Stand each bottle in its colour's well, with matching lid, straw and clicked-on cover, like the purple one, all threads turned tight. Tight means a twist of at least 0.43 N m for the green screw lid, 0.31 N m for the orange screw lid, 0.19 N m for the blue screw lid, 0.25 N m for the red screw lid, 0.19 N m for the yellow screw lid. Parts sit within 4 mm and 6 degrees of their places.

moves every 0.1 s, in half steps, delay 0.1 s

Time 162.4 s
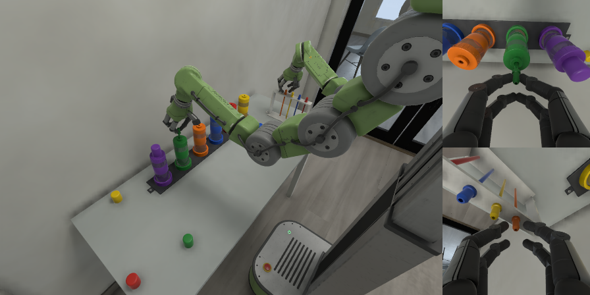C543 R593642521498591541400500497023t518480646i518520646m482519646r482480646e623599425 L458634421469591526435500424006t518510646i518489646m482495643r482506643e534596355

L501518498
L501504498
hold
hold
R501500498t500504500i500496500m500496500r500504500 L501496498t500492496i500512495m500508496r500492496
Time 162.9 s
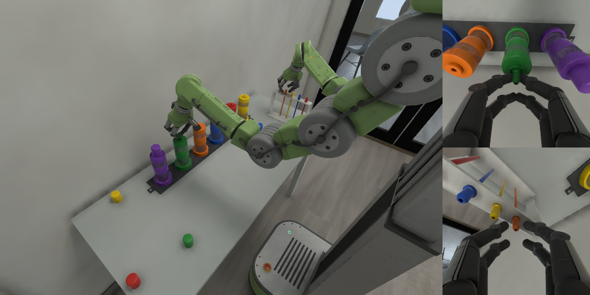C543 R593642521498591541400500497023t518480646i518520646m482519646r482480646e623599425 L458640421469591527435500424006t518510646i518489646m482495643r482506643e535597354

R501502498 Lt500501500i500501500m500501500r500499500
Rt500504500i500496500m500496500r500504500 L501496498i500499500m500499500r500501500
Rt500504500i500496500m500496500r500504500 Lt500501500i500498500m500499500r500501500
Rt500504500i500496500m500496500r500504500 Lt500501500i500498500m500498500r500502500
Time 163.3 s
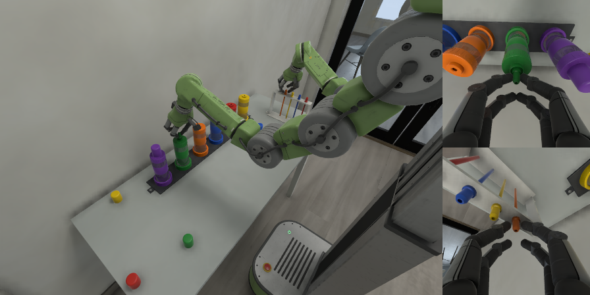C543 R593643521498591541400500497014t518485646i518516646m482515646r482484646e623599425 L458639421469591527435500424010t518512646i518487647m482493644r482507644e535597354

Rt500504500i500496500m500496500r500504500 L502496497t500502500i500498500m500498500r500502500
Rt500501500i500499500m500499500r500501500 L501490498t500508500i500492500m500489501r500510501
R502496497t500506497i500490496m500491496r500509496 L501480498t500514500i500487500m500483502r500517502
R501482498t500512494i500481491m500483492r500517492 L500462496t500515500i500485500m500480502r500519502
